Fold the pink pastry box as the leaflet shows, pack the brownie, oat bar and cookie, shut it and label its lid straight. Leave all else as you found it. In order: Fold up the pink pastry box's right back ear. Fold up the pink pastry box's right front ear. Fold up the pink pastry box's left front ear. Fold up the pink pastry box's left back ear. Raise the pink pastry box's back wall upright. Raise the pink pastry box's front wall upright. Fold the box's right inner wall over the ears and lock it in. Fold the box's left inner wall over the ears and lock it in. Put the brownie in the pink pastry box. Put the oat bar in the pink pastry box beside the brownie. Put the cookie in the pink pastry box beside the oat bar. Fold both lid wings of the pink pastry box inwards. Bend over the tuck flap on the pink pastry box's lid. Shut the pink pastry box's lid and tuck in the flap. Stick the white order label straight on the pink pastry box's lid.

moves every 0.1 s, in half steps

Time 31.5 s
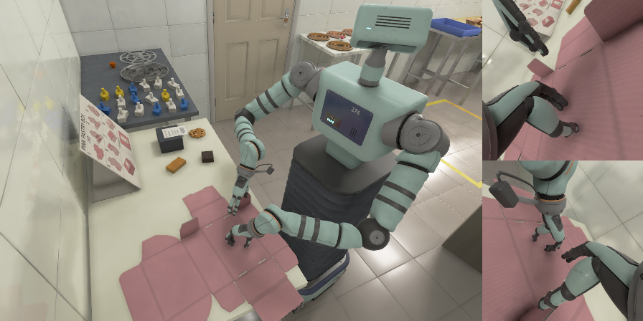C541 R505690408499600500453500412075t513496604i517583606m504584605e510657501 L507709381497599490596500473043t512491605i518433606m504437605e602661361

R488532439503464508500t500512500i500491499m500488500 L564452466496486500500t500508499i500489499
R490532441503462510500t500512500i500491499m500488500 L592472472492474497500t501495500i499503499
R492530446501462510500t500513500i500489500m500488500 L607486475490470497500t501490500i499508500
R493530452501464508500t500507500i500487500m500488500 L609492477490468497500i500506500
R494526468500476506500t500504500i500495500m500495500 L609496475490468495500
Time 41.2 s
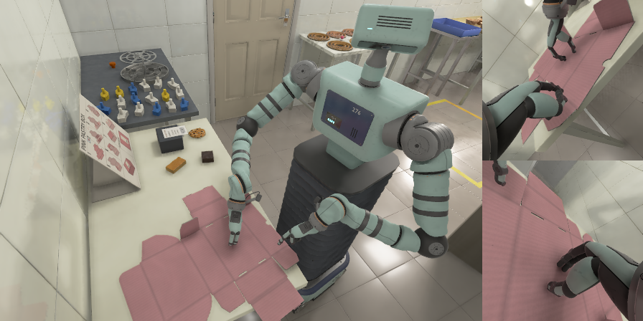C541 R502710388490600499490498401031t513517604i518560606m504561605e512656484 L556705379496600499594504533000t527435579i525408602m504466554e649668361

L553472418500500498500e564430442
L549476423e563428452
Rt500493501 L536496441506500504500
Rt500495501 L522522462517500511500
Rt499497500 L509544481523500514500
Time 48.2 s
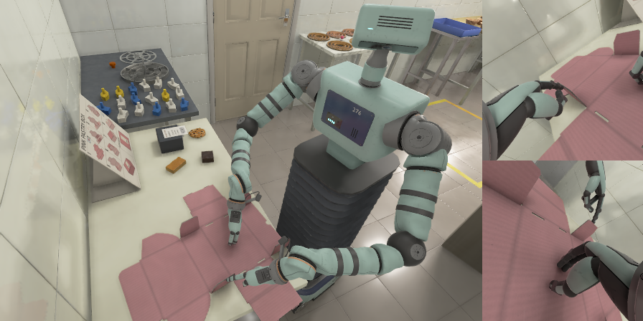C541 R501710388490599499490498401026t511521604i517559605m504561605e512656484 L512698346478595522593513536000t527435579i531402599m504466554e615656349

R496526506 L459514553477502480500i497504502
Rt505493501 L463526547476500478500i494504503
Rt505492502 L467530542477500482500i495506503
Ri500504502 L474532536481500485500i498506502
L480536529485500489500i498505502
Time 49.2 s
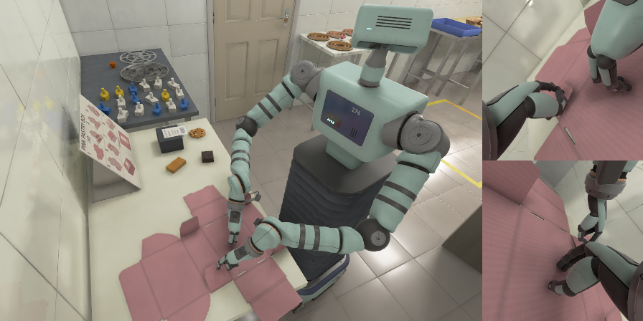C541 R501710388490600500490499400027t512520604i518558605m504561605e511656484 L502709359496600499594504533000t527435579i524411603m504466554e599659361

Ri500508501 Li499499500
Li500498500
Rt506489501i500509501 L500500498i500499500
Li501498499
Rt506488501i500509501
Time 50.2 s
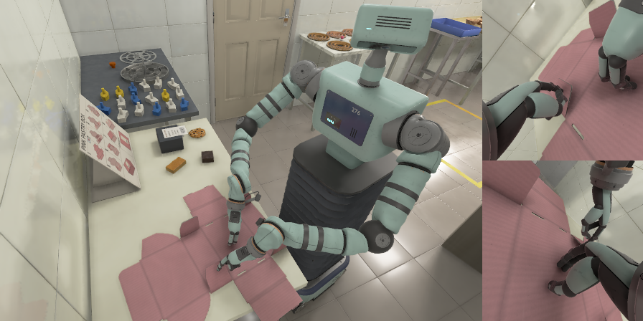C541 R501710388490600500490499400028t513519604i518559605m504561605e511656484 L504704357496600499594504533000t527435579i524407602m504466554e601658359

L517438479
L513438485500504498500i500501500
Rt504488501i500510501 L506448496496510496500
L502460506491518493500
Rt502490501i500510501 L499470514489524491500
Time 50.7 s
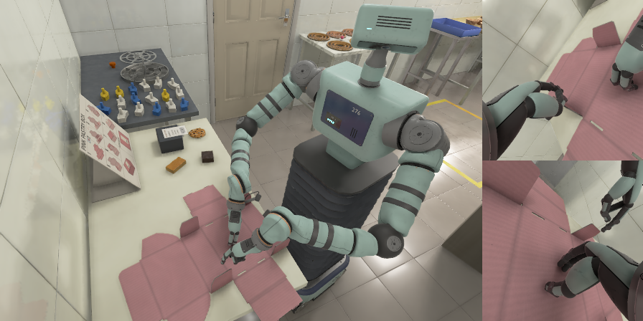C541 R501710388490600501490500400034t516515605i517561605m504561605e511656483 L507690355500600494597501523000t527435579i524408602m504466554e602653353

Rt501491501 L499482514491520493500
Rt500493501 L499490508496510496500
Rt499495501
Rt498496501
Rt497498500i501507501
Rt496499500 Lt500501501
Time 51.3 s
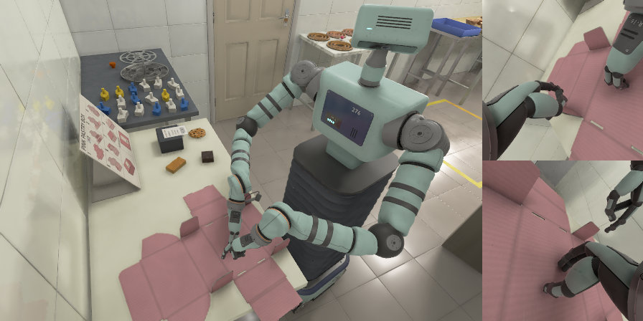C541 R501710388490600501490500401037t516512605i517563605m504561605e511656483 L507689357502600491599500517000t527435579i524408602m504466554e601651352

Rt496500500 Lt499511513i499500501m500502509
Rt495501500i502506501 Lt496533524i496502502m500495530
Rt494502500i502505502 L498500500t491555524i495503502m499470546
Rt494503500 Lt489557513i495503501m499450539
Rt493504500i502504501 Lt489546501m499456520
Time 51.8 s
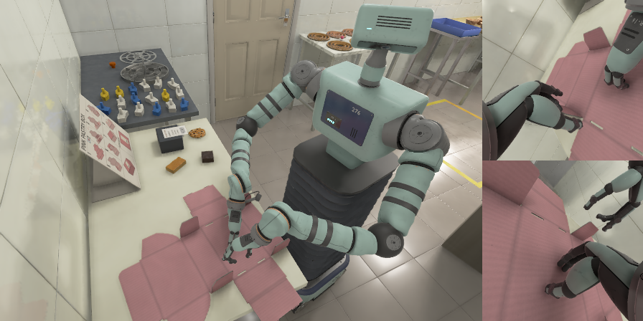C541 R501710389490600499490498401036t513513605i517562606m504561605e511656484 L507689357502600491599500517058t518492607i518411604m503432604e601651352

Rt495505500 Lt493527496m500474504
R498526506504498502500t495505499i502504500 Lm500485500
Rt495506499i502503500
Rt495506499
R498524504t496506499i502501501
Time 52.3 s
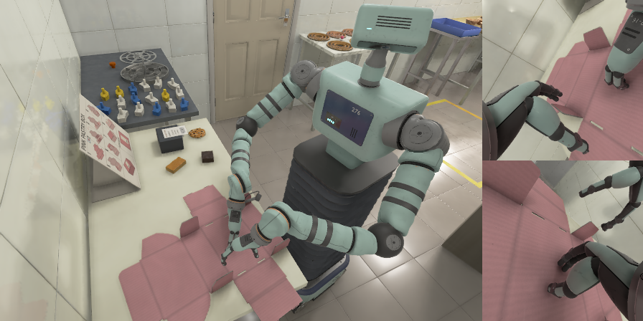C541 R501710389490599500490499401033t510517605i518563605m504561605e511656484 L507689357502600491599500517081t513511603i518411604m503410606e601651352

hold
Rt499505499i501500501
Rt501503500
Rt502501500
Rt503499501i501501501 Lt500498501i500502501m500501500
Rt504498501i501500501 L498500498498510500500t500489502i500510502m500505500
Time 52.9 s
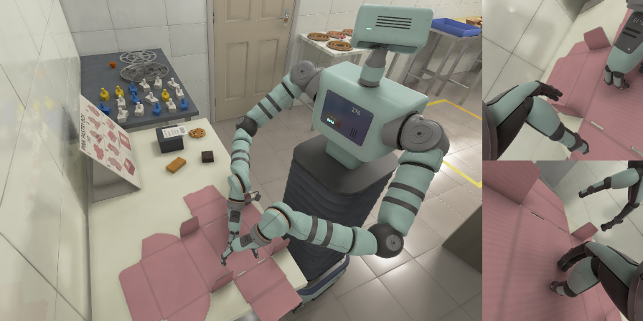C541 R501710388490599498490497401028t509521604i518562605m504561605e511656484 L507689357502600491599500517081t513511603i518411604m503410605e601651352

Rt505497501 L498500498492526503500t500490502i500509502
R500524506 L500500498490534503500m500504500
Rt505496501 L500502498490536503500t500497500i500503500m500504500
Rt506496500i500500501 L498500496490536505500t500498500m500505500
L498500496490536505500t500498500i500502500m500505500
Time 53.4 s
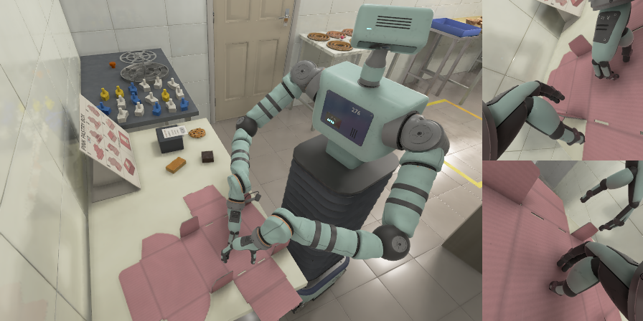C541 R501710388490599499490498400029t511520604i518561606m504561605e511656484 L506689356495598483599503486068t513500605i517421606m503418605e603649349

Rt506496500 L500502496490534503500t500497500i500502500m500505500
Ri500499500 L500502496490534503500i500503500m500505500
R499526508 L498502496490536503500m500505500
L498502496488536503500t500498500i500502500m500505500
L498502496488536503500t500498500i500502500m500505500
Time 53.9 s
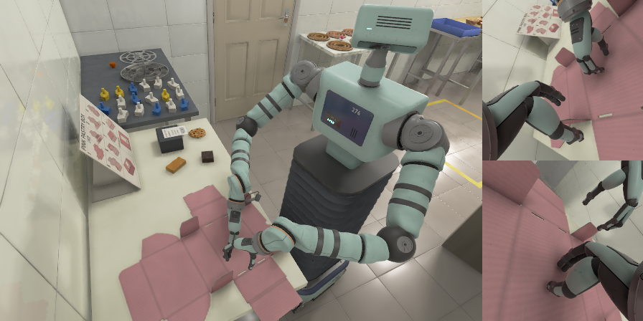C541 R501710388490599499491498400031t514518604i518561605m504561605e511656484 L506690354485596476589503454059t513497605i517425606m503426605e604646346

Rt502498501 L496502496490536503500t500498500i500502500m500505500
L494502494490536503500t500497500i500502500m500505500
L491504493490536505500i500502500m500505500
Rt502498501 L481512487490536505500i500502500m500505500
L466522478492536507500t500497500i500502500m500505500
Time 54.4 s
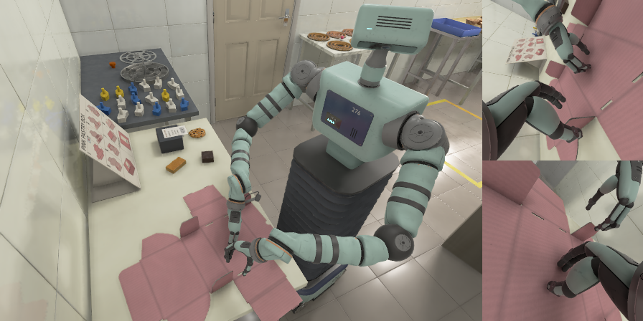C541 R501710388490599499491498400030t514518604i518561605m504561605e511656484 L503692352473593475568500426051t513494605i517428606m504433605e601645347

L464528476494526506500i500503500m500505500
Rt501498501 L469532480496512502500m500505500
Ri500498500 L479524487t500497500i500503500m500505500
Li500503500m500505500
Lt500496500i500504500m500505500
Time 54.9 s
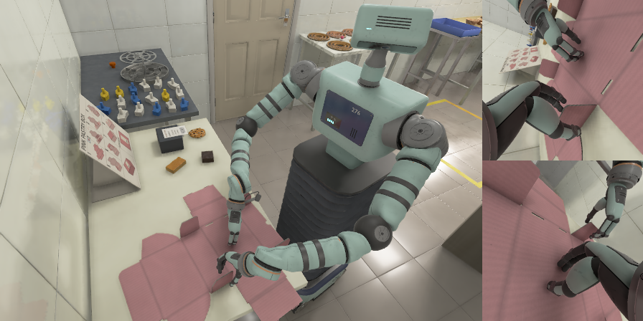C541 R501710388490600500490499400030t513518604i517561605m504561605e511656484 L496698348467591476558500419041t513490605i517432606m504441605e591645353

Lt500496500i500505500m500506500
Rt501497501 Lt500496500i500506500m500506500
Lt500495500i500506500m500506500
Ri501497500 Lt500494500i500507500m500506500
Rt500497501 Lt500494500i501507500m500506500
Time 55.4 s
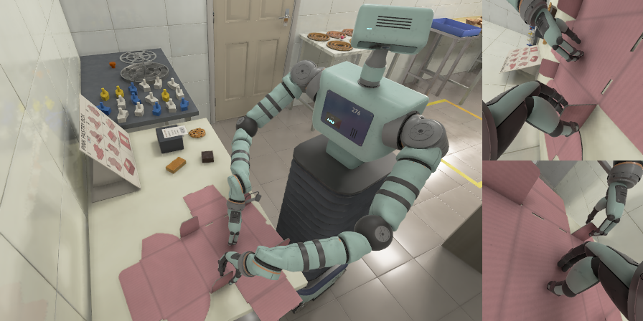C541 R501710388490599500490499400030t513518605i517561605m504561605e511656483 L497698348467591476558499419026t513483605i517440606m504450606e592645353

Lt499494499i501507499m500506499
Lt499493499i500507499m500506499
Lt500494500i500506500
Li500505500
Lt500496500i500505500m500501500
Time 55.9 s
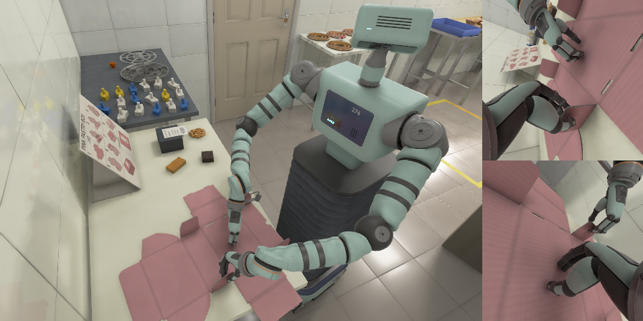C541 R501710388490599500490499400030t513518605i518561605m504561605e511656483 L497698348467591476558499419008t513475605i518450606m504458605e592645353

Lt500494500i500506500
Ri501496500 Lt500494500i500505500
Rt499497501 Lt500498500i500505500
Lt501488496i499507497m500504498
Rt499497500 Lt503477489i498514492m501509495
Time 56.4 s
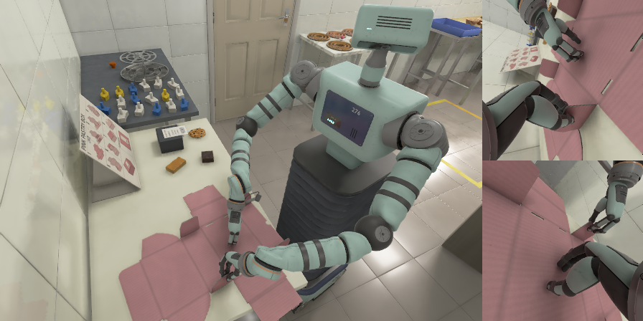C541 R501710388490599500490499400030t513518605i518561605m504561605e511656483 L497698348467591476558499419000t513469604i518458605m504458605e592645353

Lt504471484i498517489m501512493
hold
Lt503472485i496516491m499512493
Rt498498501
hold
L498496502
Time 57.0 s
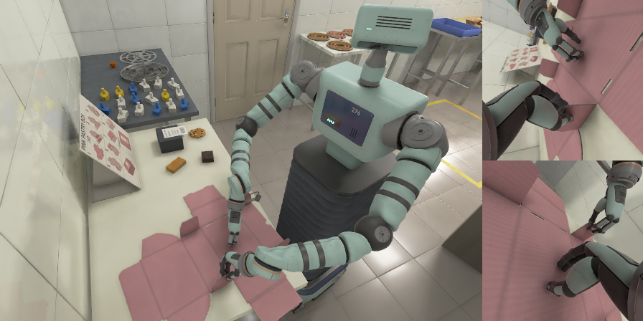C541 R501710388490599500490499401030t513518605i518561605m504561605e511656483 L497698348467591476558499419000t513468604i518459604m505458605e592645353

hold
hold
L500496502498500502500
R499526510t497498500 L509496507491500513500
L515496511484500523500
